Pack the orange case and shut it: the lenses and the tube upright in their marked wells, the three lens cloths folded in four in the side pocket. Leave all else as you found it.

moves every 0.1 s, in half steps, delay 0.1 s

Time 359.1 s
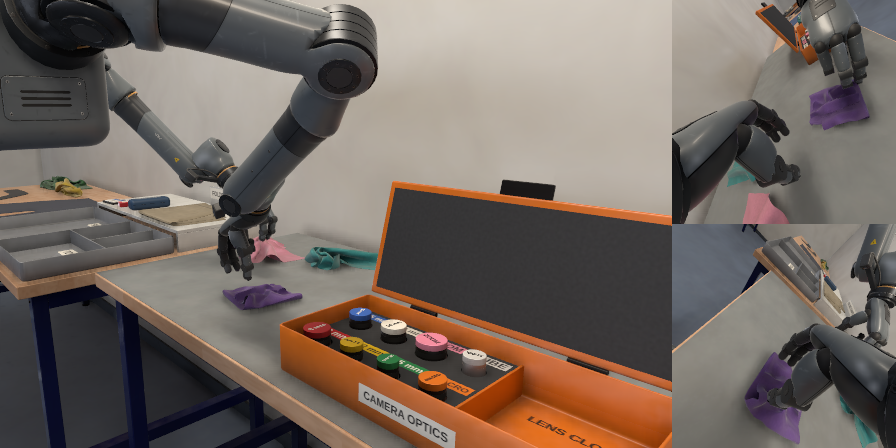C512 R455579509507600505441500581047t517515624i526578625m506579625r487541566e505483423 L454574558509599495412511546050t517486623i527420625m506420625r487460567e361475564

R515498490t500506500i500495500m500495500 L504502481501484502500
R519498488499500503500t500505500i500495500m500495500 L507502477501478502500m500495500
R525498487t500504500i500495500m500495500 L509506470501472502500i500499500
R531498485499502503500t500503499i500498500m500498499 L511508465501468502500
R532496484t500501500i500499500m500498500 L511506462499466503500
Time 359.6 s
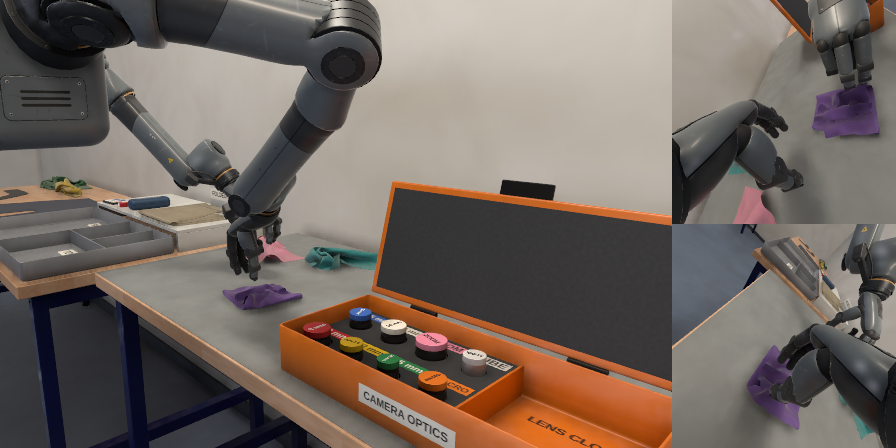C512 R461579505505600505442499581031t517523624i526571625m506571624r487541566e506479420 L456575551508600497404509525068t517495623i527411625m506411625r487460567e360475564

R532496484499502503500t500504499i500498499m500498499 L511506462499466503500
R532498484t501510498i500495499m500495499r500500498 L511506462499466503500
R534498483499500503500t500500501i500500501m500500501r500500501 L508506461501466502500
R532498484498500504500t500497501i500501501m500501501 L510506463501466502500
R532496484 L510506463499466503500
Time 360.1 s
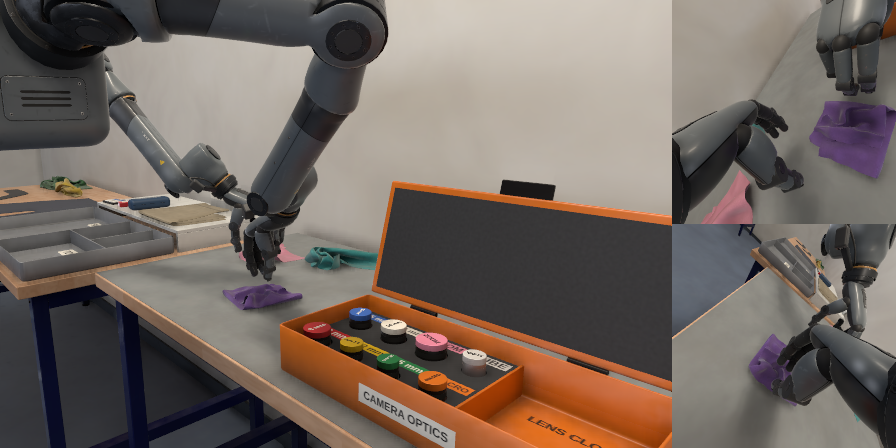C512 R469578501502600504443498582027t517526624i526569625m506569625r487541567e507472418 L458577541506600500400506494068t517495623i527411625m506411625r487460567e363477563

R532496484498502501500m500501500 L511506462499466503500
R532498484499502503500 L511506462501466502500
R532498484 L511508462501466502500
R533496481499500503500 L510512460499466503500
R532496484498500504500 L512520456499466503500
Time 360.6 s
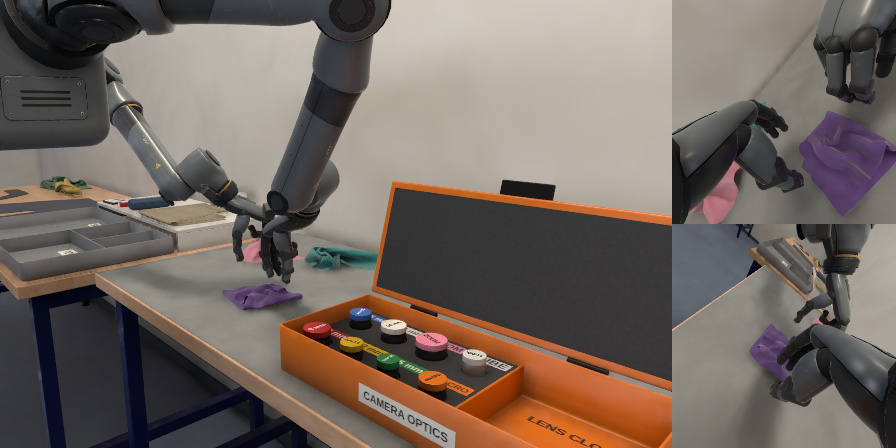C512 R478577496500600504443497582029t517524624i526570625m506570625r487541567e507464418 L461579531504600501407504463068t517495623i527411625m506411625r487460567e370485561

R532498484 L511526455499466503500
R529498486498502501500 L509526459499470503500
R523498488 L509522466499476503500
R516498492 L507516474500482500500
R510500494499500503500 L504512481500488500500
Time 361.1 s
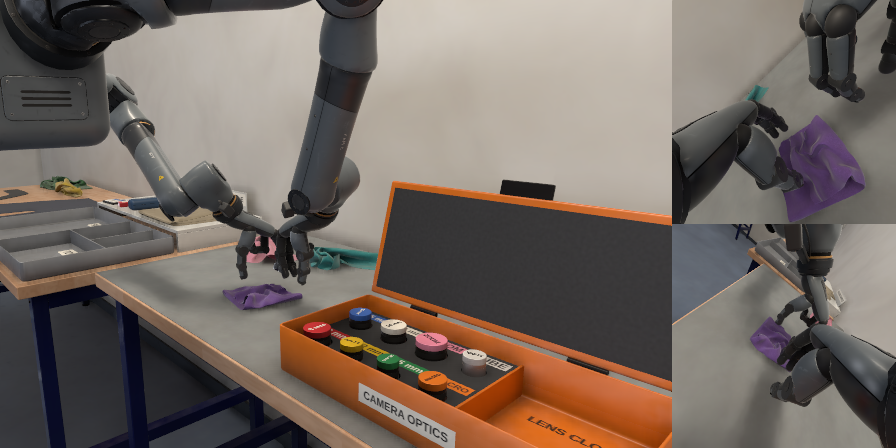C512 R485577493499600503444497583029t517524624i526570625m506570625r487541567e507459420 L464585521501600501420501441068t517495623i527411625m506411625r487460567e378496556

R505500497 L502506492500494500500
R502500499500500500500
hold
hold
L499504498
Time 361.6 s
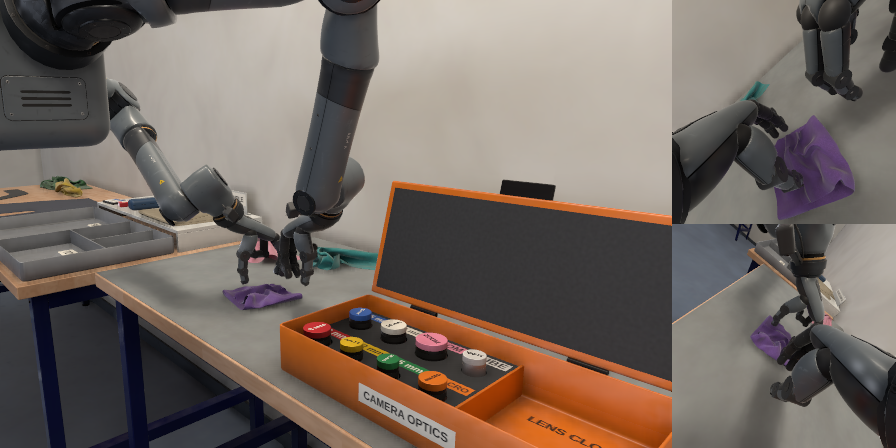C512 R486577493498600503444496583029t517524624i526570625m506570625r487541567e507459420 L464586520501600501421501438068t517495623i527411625m506411625r487460567e379498555

L500508500
L500512500
L500514500
L500520500
L500522500
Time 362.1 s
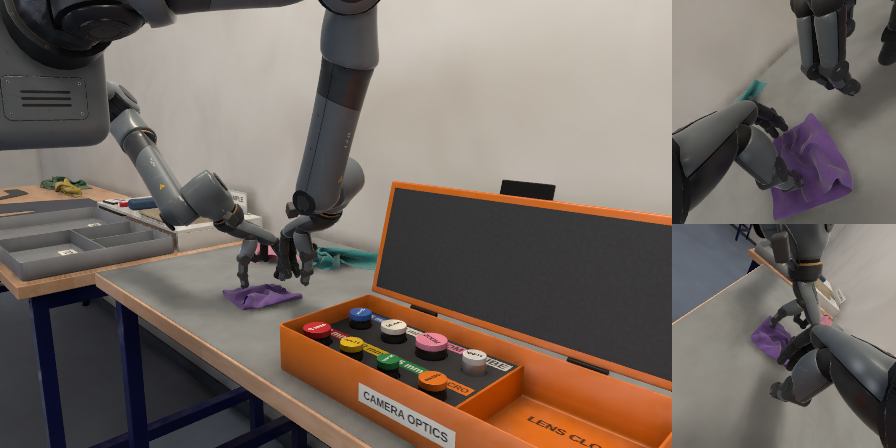C512 R486577493498600503444496583029t517524624i526570625m506570625r487541567e507459420 L464590520501600501421501439068t517495623i527411625m506411625r487460567e379500554

L500520500e507506496
L500516500
L500512500
L500510500
hold
